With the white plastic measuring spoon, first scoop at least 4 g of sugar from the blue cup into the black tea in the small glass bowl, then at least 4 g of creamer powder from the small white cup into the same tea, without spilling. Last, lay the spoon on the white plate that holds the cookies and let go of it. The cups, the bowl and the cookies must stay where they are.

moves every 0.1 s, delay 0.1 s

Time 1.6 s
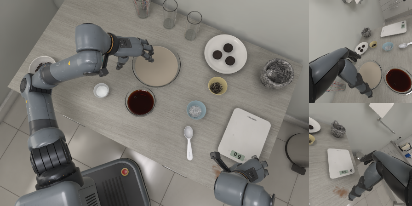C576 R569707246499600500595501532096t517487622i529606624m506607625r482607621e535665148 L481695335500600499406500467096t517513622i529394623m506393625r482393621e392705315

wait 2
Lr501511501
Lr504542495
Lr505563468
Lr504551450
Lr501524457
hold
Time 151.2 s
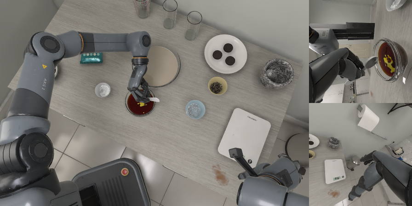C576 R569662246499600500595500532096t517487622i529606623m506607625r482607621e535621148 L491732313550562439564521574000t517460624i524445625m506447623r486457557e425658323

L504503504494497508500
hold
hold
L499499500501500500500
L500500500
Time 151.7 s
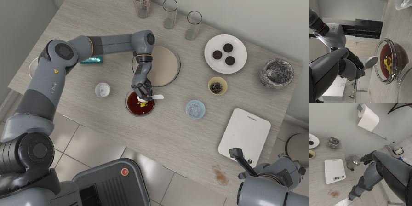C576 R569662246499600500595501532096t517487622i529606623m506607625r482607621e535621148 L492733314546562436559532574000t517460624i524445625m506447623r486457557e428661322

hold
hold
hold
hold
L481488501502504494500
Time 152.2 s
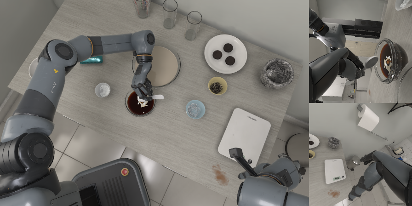C576 R569662246499600500595501532096t517487622i529606623m506607625r482607621e535621149 L492733314546562437559532574000t517460624i524445625m506447623r486457557e428661322

L462478503503508488500
L451480505503509486500
L447489506503509486500
L446496507502508487500
L447501508502508488500
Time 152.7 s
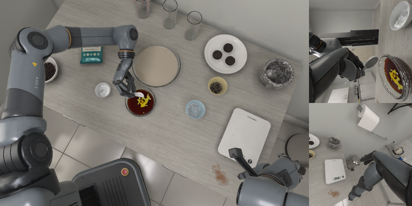C576 R569661246499600500595500532096t517487622i529606623m506607625r482607621e535621149 L470726316551555434573513567000t517460624i524445625m506447623r486457557e411644324

L447505509502508488500
L447509508501507487500
L450516508501507486500
L456520507502507486500
L474514504501505492500
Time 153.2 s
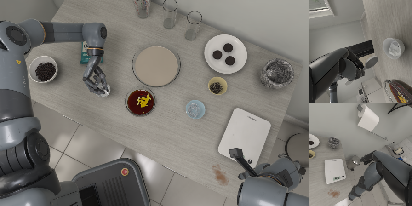C576 R569662246499600500595501532096t517487622i529606623m506607625r482607621e535621148 L442731320554544428582491557000t517460624i524445625m506447623r486457557e403639322

L492505501
L500501500500500500500
L501500499
hold
L500501500
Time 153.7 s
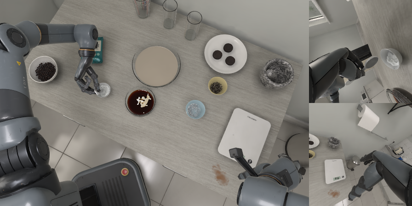C576 R570662246499600500595501532096t517487622i529606623m506607625r482607621e535621148 L437733321554542427583487555000t517460624i524445625m506447623r486457557e402640322

L501513503499503502500e508515501
L503525504498505504500
L505523503
L502516501500501501500
L496508497
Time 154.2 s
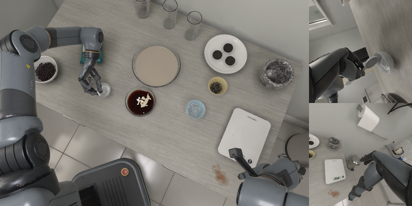C576 R570662246499600500595501532096t517487622i529606623m506607625r482607621e535621148 L438742322550542424586491551000t517460624i524445625m506447623r486457557e407651322

L490502493
L488500492
L490500493
L495502496
L501503501
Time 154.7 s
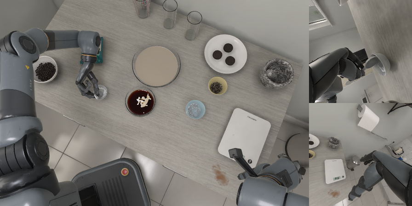C576 R569662246499600500595501532096t517487622i529606623m506607625r482607621e535621148 L434743319549542424586491551000t517460624i524445625m506447623r486457557e404649322

L504503503
L506502504
L507502505
L508501505
L508500505
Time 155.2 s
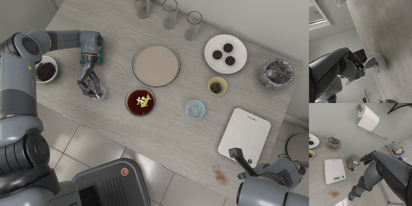C576 R569662246499600500595501532096t517487622i529606623m506607625r482607621e535621148 L436745321549542424586491551000t517460624i524445625m506447623r486457557e406652322

L508499505
L507499505
L507499504
L507499503501500499500
L505498503501500498500
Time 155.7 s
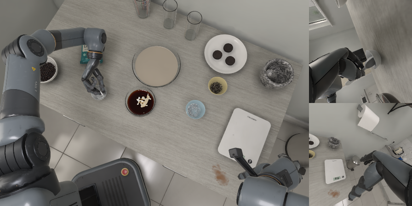C576 R569662246499600500595501532096t517487622i529606623m506607625r482607621e535621148 L441744323549542424586491551000t517460624i524445625m506447623r486457557e409654322

L504498503502500497500
L503498503503500496500
L501497501504500494500
L499497499506500491500
L496498497508500488500
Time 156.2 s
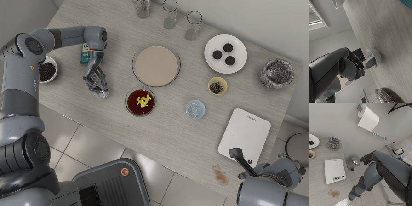C576 R570662246499600500595501532096t517487622i529606623m506607625r482607621e535621148 L442743325553542427585480550000t517460624i524445625m506447623r486457557e406649322

L494500496509500486500
L493500495510500485500
L493501495510500485500
L493502496510500485500
L493502496510500485500
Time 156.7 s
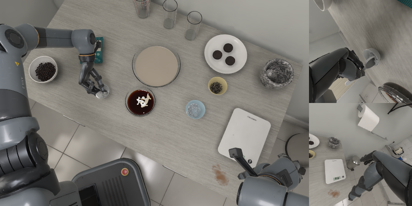C576 R569662246499600500595501532096t517487622i529606623m506607625r482607621e535621148 L439744323564539434575450543000t517460624i524445625m506447623r486457557e400637321

L493502496509500486500
L493503497509501487500
L494503498508502487500
L495502498507503488500
L495501498506504490500
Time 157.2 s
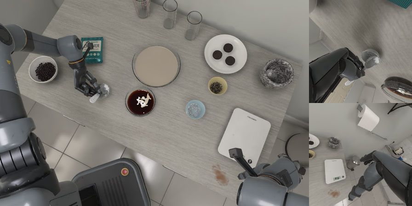C576 R569662246499600500595501532096t517487622i529606623m506607625r482607621e535621148 L436745321572532438560426531000t517460624i524445625m506447623r486457557e397630320

L495501500506505492500
L494501500505505492500
L492499499505506490500
L489499498505507489500
L489499498506508488500
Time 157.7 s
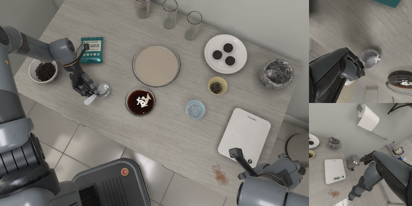C576 R569662246499600500595501532096t517487622i529606623m506607625r482607621e535621148 L433745321570526434547414517000t517460624i524445625m506447623r486457557e396629319

L490498498506508488500
L490496499505508488500
L491495501504508488500
L493496502503508489500
L496498501
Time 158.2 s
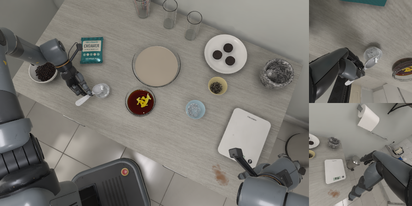C576 R569662246499600500595501532096t517487622i529606623m506607625r482607621e535621148 L427743320565517426528404502000t517460624i524445625m506447623r486457557e395629319

L498499500500501498500
hold
hold
hold
hold
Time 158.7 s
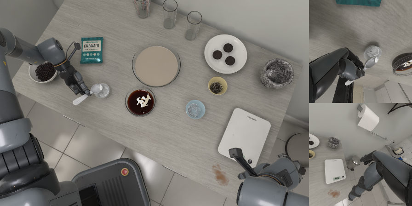C576 R569662246499600500595501532096t517487622i529606623m506607625r482607621e535621148 L426742320563515424524403501000t517460624i524445625m506447623r486457557e395629319

hold
L513486496500504501500
L526474493500508502500
L536476490500509503500
L541484488499509504500t500487495m500506496
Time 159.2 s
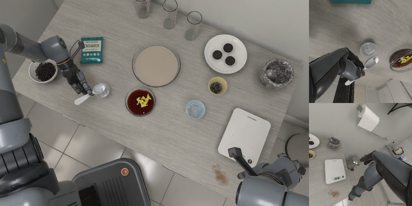C576 R569662246499600500595500532096t517487622i529606623m506607625r482607621e535621148 L433736318557516420526404499000t517460624i524445625m506447623r486457557e400622319

L543490488499509507500
L543493488499509509500
L542493489498508512500
L540493490498507515500
L533495492500506516500
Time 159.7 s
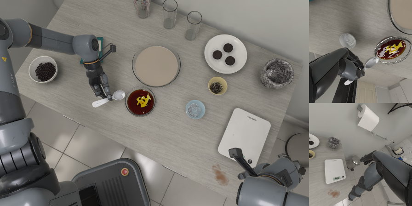C576 R569662246499600500595500532096t517487622i529606623m506607625r482607621e535621148 L456731311540522411542409497000t516460623i524445625m506447623r486457557e401628321

L526495495500505517500
L520495497500504518500
L516496497501503518500
L513497497503502517500
L513498496506500516500
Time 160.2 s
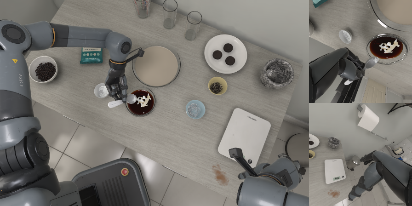C576 R569662246499600500595500532096t517487622i529606623m506607625r482607621e535621148 L468729309524533409569428492000t516460623i524445625m506447623r486457557e408641324

L513499495508499516500
L513499495509499516500
L513500494509499516500
L512501493508498516500
L511501494508497515500
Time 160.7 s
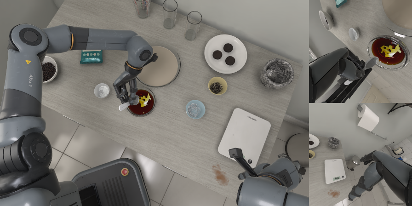C576 R569662246499600500595500532096t517487622i529606623m506607625r482607621e535621148 L475729307512552416588455484000t516460623i524445625m506447623r486457557e418647325

L511502494509497515500t502488495m500506497
L511502494509496515500
L510503494508496515500
L510504494508495515500
L510504495508495515500e525510496
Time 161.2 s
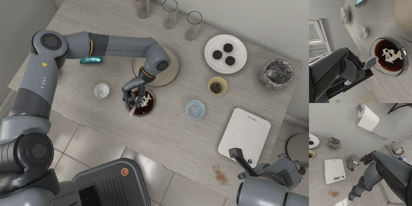C576 R569662246499600500595500532096t517487622i529606623m506607625r482607621e535621148 L480731304500567426598485486000t517460623i524445625m506447623r486457557e430654324

L510504495507494515500e527506496
L510504496506494516500e528507494
L510505497506494516500e528508492
L510505497507493515500e527505492
L510506497507493515500e528503491
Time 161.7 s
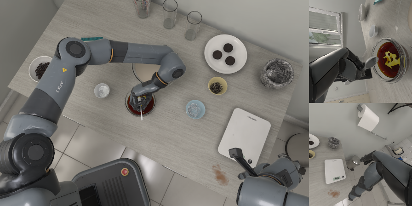C576 R569662246499600500595500532096t517487622i529606623m506607625r482607621e535621148 L485734303486574434599516497000t517460623i524445625m506447623r486457557e445658320

L509505498506493513500e528500491
L506503499504495508500e517498494
hold
L499500500
hold
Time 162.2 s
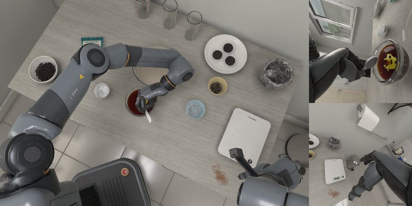C576 R570662246499600500595501532096t517487622i529606623m506607625r482607621e535621148 L488736302479576438595532507000t517460623i524445625m506447623r486457557e453658318

hold
hold
hold
hold
hold
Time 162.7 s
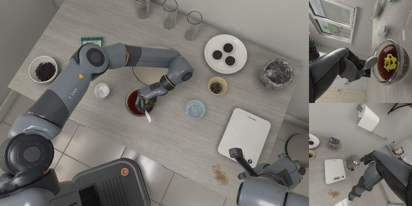C576 R570662246499600500595501532096t517487622i529606623m506607625r482607621e535621148 L488735302480576438595531507000t517460623i524445625m506447623r486457557e453658318

hold
L504494502500507497500
L508488504500515495500e511485500
L511485506500517494500e514480499
L513485507500517494500e514481498
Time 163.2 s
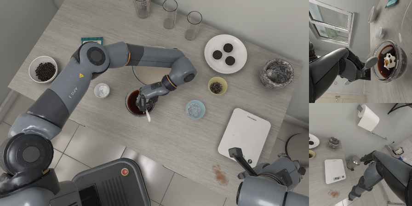C576 R569662246499600500595501532096t517487622i529606623m506607625r482607621e535621148 L490732304475577441596526493000t517460623i524445625m506447623r486457557e456653318

L514485508501517493500e514482498
L516485509501517493500
L517484510500517493500
L518484511500517494500e512483496
L520484512501517494500e515478494
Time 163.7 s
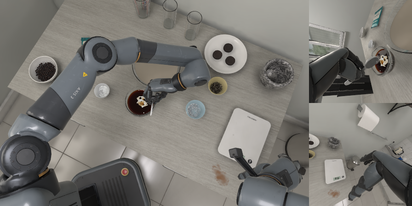C576 R569662246499600500595501532096t517487622i529606623m506607625r482607621e535621148 L498724309468581450592514463000t517460623i524445625m506447623r486457557e463643316

L522484512501517493500e517476493
Re500501499 L522484513501517493500e516474491
L523484514501517494500e512477491
L524483515501517494500
L524484515500517493500
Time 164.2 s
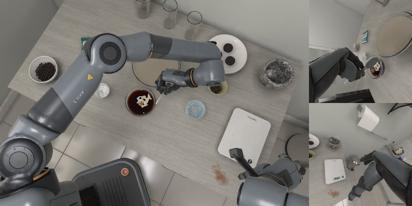C576 R570662246499600500595501532096t517487622i529606623m506607625r482607621e535621148 L511715317464585463576504435000t517460623i524445625m506447623r486457557e471632312

L525484516500517493500
L526484516501517493500
L526484516501517493500
L526485516501517493500
L527486517501517493500t501487496i500507497m500505498
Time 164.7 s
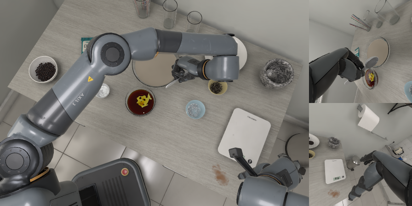C576 R569662246499600500595501532096t517487622i529606623m506607625r482607621e535621148 L525707327464590475551496414000t517460623i524445625m506447623r486457557e473626309

L527485517500517493500
L526486517500517493500
L526486517501517493500
L526487517501517493500
L526487517501517493500
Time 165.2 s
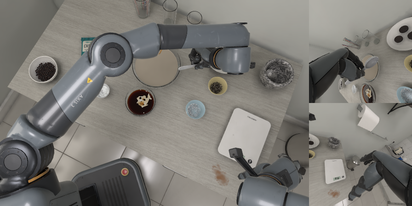C576 R569662246499600500595501532096t517487622i529606623m506607625r482607621e535621148 L540699337469594486520492402000t517460623i524445624m506446623r486457557e475623308

L525488516501517493500
L525489516500517493500
L524490517500517493500
L523491516501517492500
L522492515501517492500
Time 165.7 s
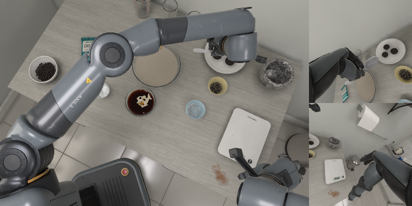C576 R569662246499600500595501532096t517487622i529606623m506607625r482607621e535621148 L554693346478597495486492401000t517460623i524445624m506446623r486457557e475622308

L521493515500517493500
L520493514500516493500
L519494513500516492500
L518496513500517492500
L517497512500517493500
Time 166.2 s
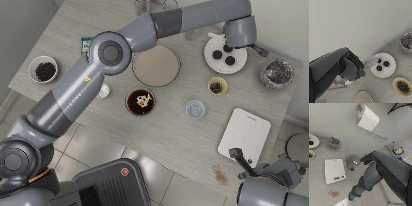C576 R570662246499600500595501532096t517487622i529606623m506607625r482607621e535621148 L566689354490599501455496411000t517460623i524445624m506446623r486457557e474625309

L515498511500517493500
L513499509500516493500
L507500506500509495500
hold
hold
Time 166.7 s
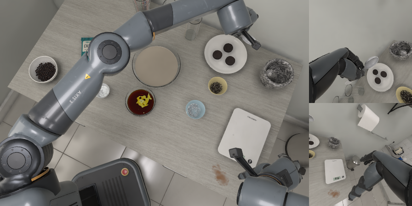C576 R569662246499600500595501532096t517487622i529606623m506607625r482607621e535621148 L572688359500600502434501425000t517460623i524445624m506446623r486457557e473629310

hold
hold
hold
R500501500 L499501501
R500504500e500502500 L499504500e499505501
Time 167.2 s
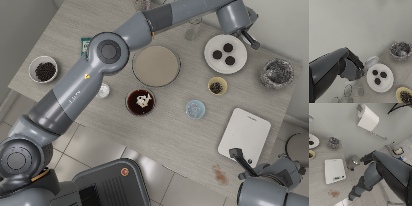C576 R570662246499600500595501532096t517487622i529606623m506607625r482607621e535621148 L572689359500600502434502425000t517460623i524445624m506446623r486457557e472629311

R500510500e500508500 L500509500e500511500
R500515500e500514500 L500516500e500515500
R500520500e500518499 L501520500e500517500
R500520500e500517499 L501520500e501518499
R500518500e500517500 L500518500e500518500
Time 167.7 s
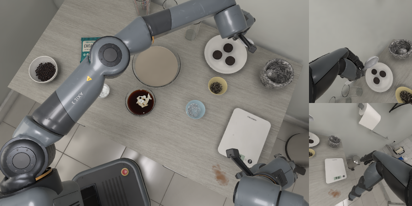C576 R570669246499600500595501532096t517487622i529606623m506607625r482607621e535628148 L572696359500600502434502425000t517460623i524445624m506446623r486457557e473637310

R500516499e500516500 L499515499e499516501
R499515499e500516500 L499515499e499515500
R499517500e500518500 L500517500e500518499
R500519500e500519500 L500519500e500519500
R500519500e500519500 L500519500e500518500
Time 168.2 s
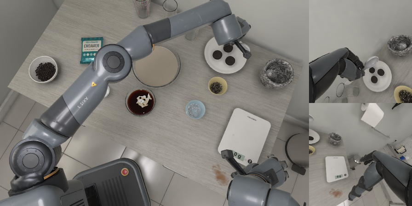C576 R569679246499600500595500532096t517487622i529606623m506607625r482607621e535638148 L572706359500600502434502425000t517460623i524445624m506446623r486457557e472647311

R500518500e500518500 L500518500e500518500
R500517500e500518500 L500517500e500518500
R500516500e500516500 L499516500e500517500
R500516500e500517500 L500516500e500516500
R500515500e500516500 L500515500e500516500
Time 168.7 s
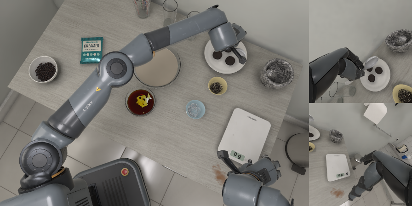C576 R570689246499600500595501532096t517487622i529606623m506607625r482607621e535648148 L572716359500600502434502425000t517460623i524445624m506446623r486457557e473657311

R499516500e500516500 L500515500e500516500
R500517499e500517500 L500516499e500516500
R500516499e500517500 L500516499e500517500
R500517500e500517500 L500517500e499518500
R500516500e500516500 L500517500e500517500
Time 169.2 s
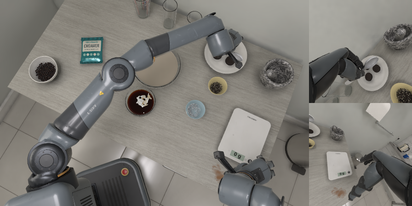C576 R570698246499600500595501532096t517487622i529606623m506607625r482607621e535657148 L572725359500600502434502425000t517460623i524445624m506446623r486457557e472666311

R499516500e500516500 L500516500e500515500
R499515500e499515499 L500514500e500515500
R500518500e500518500 L500517500e500519500
R500516500e500518500 L499517500e499517501
R500515500e500516500 L500515500e499515500
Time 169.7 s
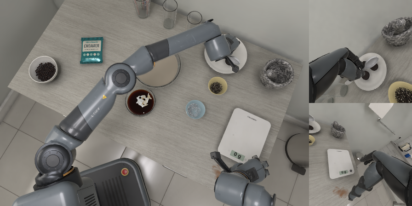C576 R569708246499600500595501532096t517487622i529606623m506607625r482607621e535666148 L572734359500600502434502425000t517460623i524445624m506446623r486457557e472675311

R500512500e499514500 L500511500e499514500
R500507499e499510500 L500507499e499510500
hold
hold
hold
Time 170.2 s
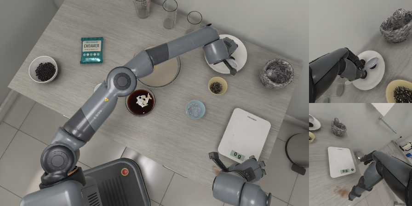C576 R570711246499600500595501532096t517487622i529606623m506607625r482607621e535670148 L572738359500600502434502425000t517460623i524445624m506446623r486457557e472679311

hold
hold
hold
hold
hold
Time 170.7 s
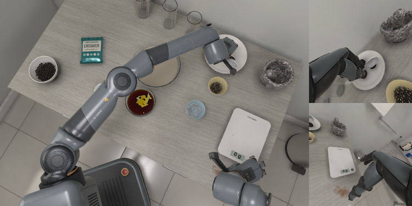C576 R570712246499600500595501532096t517487622i529606623m506607625r482607621e535670148 L572738359500600502434502425000t517460623i524445624m506446623r486457557e472679311

hold
Lt502487496m500506497
hold
L498508502500503500500
L496518504499506500500
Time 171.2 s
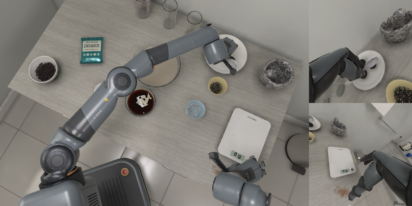C576 R570712246499600500595501532096t517487622i529606623m506607625r482607621e535670148 L572739359500600502434502425000t517460624i524445624m506446623r486457557e472680311

L494525506499507500500
L495526505500507499500
L496522503
L498516501500502500500
L500510500
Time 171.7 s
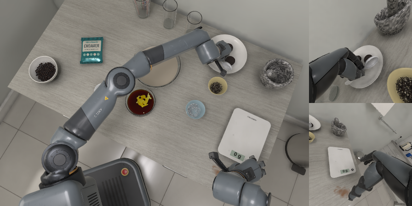C576 R570712246499600500595501532096t517487622i529606623m506607625r482607621e535670148 L570751361501600501426501432000t517460624i524445624m506446623r486457557e470687312

L500507499
L500504500
hold
hold
hold
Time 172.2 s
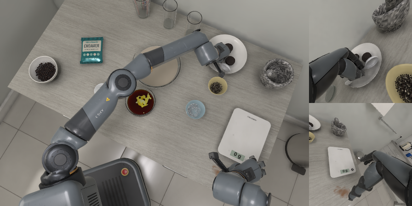C576 R570712246499600500595501532096t517487622i529606623m506607625r482607621e535670148 L570754361500600501426501433000t517460624i524445624m506446623r486457557e471688312

hold
hold
hold
L500500500
L500501500t502491497i500505498m500505498
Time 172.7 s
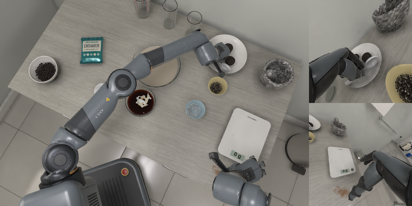C576 R570712246499600500595501532096t517487622i529606623m506607625r482607621e535670148 L570754361501600501426501433000t517460624i524445624m506446623r486457557e471688312

L500502499t500497499i500502499m500502499
Lt500501500i500499500m500499500
Lt500501500i500499500m500498500
Lt500502500i500498500m500498500
L500500500t500502500i500498500m500497500
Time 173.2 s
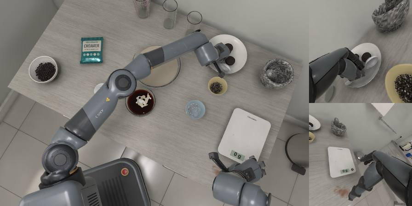C576 R570712246499600500595501532096t517487622i529606623m506607625r482607621e535670148 L570754361501600501426501433001t517462624i524443624m506445623r486457557e471688312

Lt500507500i501494500m500494500r500501501
Lt500508500i501493500m500492501r500501505
Li500495500r500501505
Lr500501506
Lr500501505
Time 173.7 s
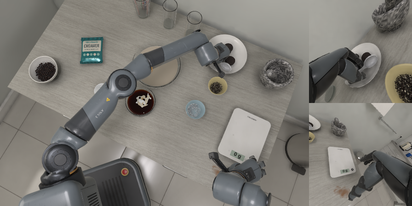C576 R570712246499600500595501532096t517487622i529606623m506607625r482607621e535670148 L570754361501600501426501433017t517470624i525436624m506436624r487459562e471688312

Lr500501504
L500499500t500502499i500498500m500498500
L500497500t500504499i500497500m500497500r500500501
L500494500t500502500i500498500
L499490500t500505500i500496500m500496500
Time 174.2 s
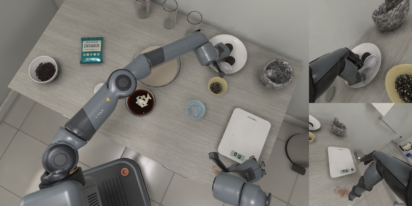C576 R570712246499600500595501532096t517487622i529606623m506607625r482607621e535670148 L570754361500600501426501433022t517473623i525434624m506434624r487460566e471688312

L499485500
L500476500t500505500i500495500m500495500
L499467499t500502500i500498500m500497500
L496458496t500505500i500495500m500495500
L493454491t500503500i500497500m500497500
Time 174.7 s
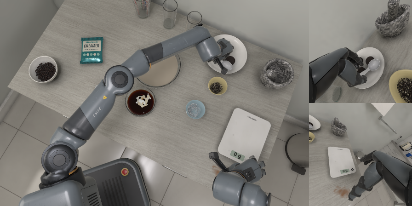C576 R570712246499600500595501532096t517487622i529606623m506607625r482607621e535670148 L570741361501600501426501433033t517478623i526429624m506428624r487460566e467680314

L486455485t500506500i501494500m500495500
L480460478
L474469471
L472478469
L481489479
